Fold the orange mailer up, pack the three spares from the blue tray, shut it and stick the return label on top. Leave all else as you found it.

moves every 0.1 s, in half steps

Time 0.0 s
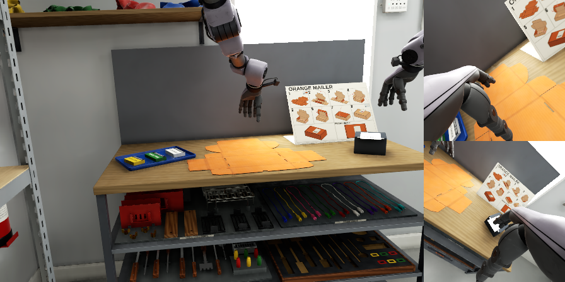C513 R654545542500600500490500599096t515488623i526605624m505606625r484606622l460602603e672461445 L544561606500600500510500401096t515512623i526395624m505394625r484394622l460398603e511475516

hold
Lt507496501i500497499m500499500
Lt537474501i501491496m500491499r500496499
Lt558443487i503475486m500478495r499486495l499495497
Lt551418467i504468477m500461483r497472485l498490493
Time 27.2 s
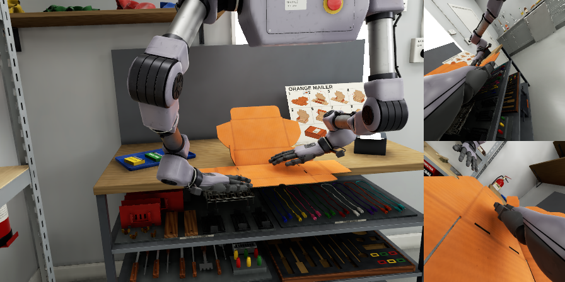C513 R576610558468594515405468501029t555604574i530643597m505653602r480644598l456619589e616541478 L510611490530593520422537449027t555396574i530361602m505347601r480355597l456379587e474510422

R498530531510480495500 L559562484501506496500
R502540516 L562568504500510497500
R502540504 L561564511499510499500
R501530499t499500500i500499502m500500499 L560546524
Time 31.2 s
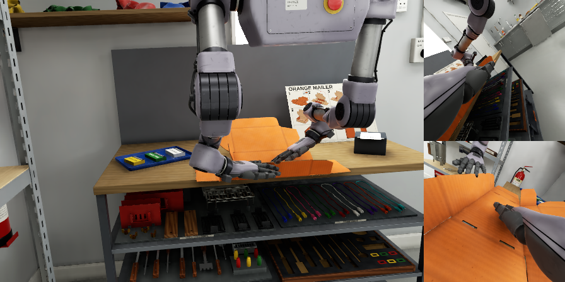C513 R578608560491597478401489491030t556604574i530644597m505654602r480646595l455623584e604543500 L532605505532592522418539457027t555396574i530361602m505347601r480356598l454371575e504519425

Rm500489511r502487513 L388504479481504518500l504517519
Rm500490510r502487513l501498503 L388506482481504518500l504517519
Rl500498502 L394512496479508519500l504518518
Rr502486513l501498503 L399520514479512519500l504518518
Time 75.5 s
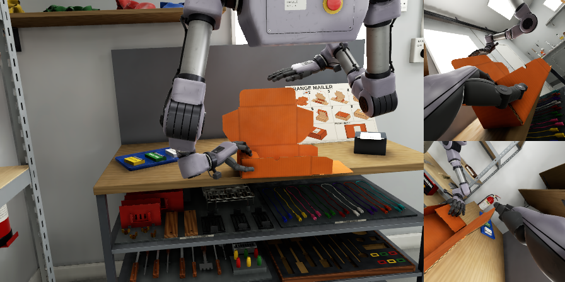C513 R579535588461591517409465481029t555604574i530643597m505653602r480645598l456622586e632538518 L526592547563559550450581468035t578469606i523420625m505416626r486417621l461399604e484535453

R517514395490500505500 L494502503492530509500m500501498r500503501
R515524396490500505500 L496502504492532509500m500500498r500501502
R513534399492500503500 L496502504492532509500m500498499r500499502
R510550411 L496502504492532509500r500497501
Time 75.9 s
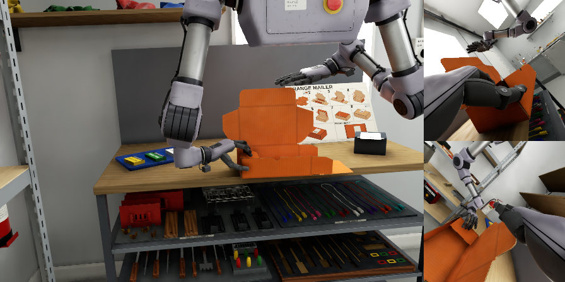C513 R582539566459591512409461484029t555604574i530643597m505653602r480645598l456622586e649535497 L525591547569565533440576477036t577470607i524420625m505417624r486417623l461399604e481537461

R506568426497502500500 L496500504492530509500m500499501r500496500
R502586455494504497500 L496500504492530509500r500497499
R501602479493504493500 L497500506492530509500r500500499
R500608492493506490500 L497500506495520506500
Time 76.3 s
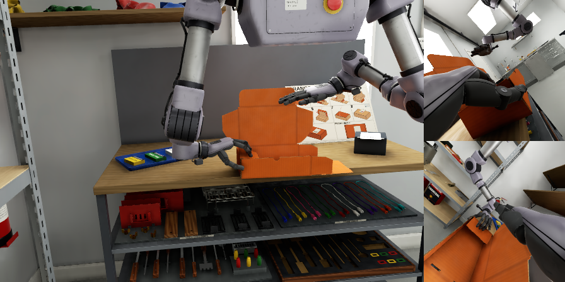C513 R583557555461592510408463487029t555604574i530643597m505653602r480645598l456622586e644535480 L525591548570570513431571487038t577470607i524419625m505415625r486414622l461399604e482540470

R501606493491506489500
R501606490490506490500 Lr500501500
R498604493491506489500
R486598498491504489500
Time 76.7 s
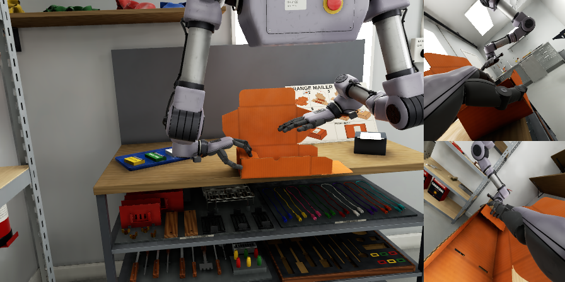C513 R584578554467594505406468493029t555604574i530643597m505653602r480645598l456622586e629539476 L525591548570571510430571488038t577470607i524419625m505416625r486415622l461399604e482540472

R475590501490502488500
R470590502490502488500
R472588501488502489500
R476588499490500490500
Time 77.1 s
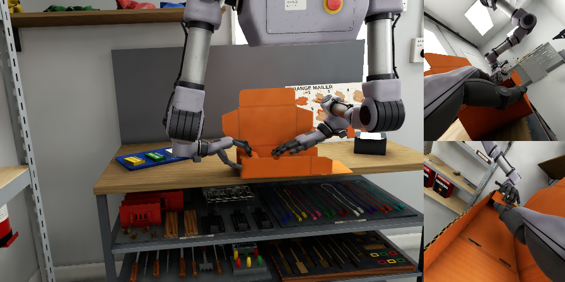C513 R578600553476597497403476498029t555604574i530643597m505653602r480645598l456622586e613542481 L525591548570571510430571488038t577470607i524419625m505416625r486415622l461399604e482540472

R482584502494500492500
R492572500
R497552500
R503534497m500498502
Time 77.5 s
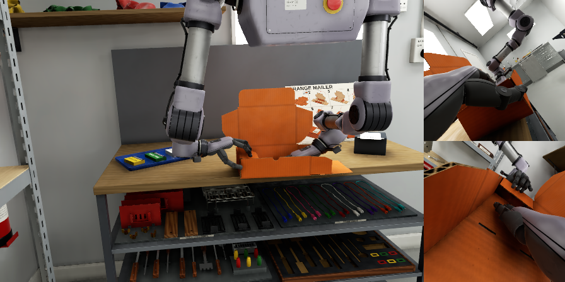C513 R576614554476597495403476498033t555604574i531646593m505659595r479649592l456623584e610542486 L525591548570571510430571489038t577471607i524420625m505416625r486415622l461399604e482540472

Ri500499502m500496506r501495506l500499501
R501518496r501494508
Ri500497505r501493508l501497503 Lt499499501
Ri499494508m500492511 L499502499500500503500
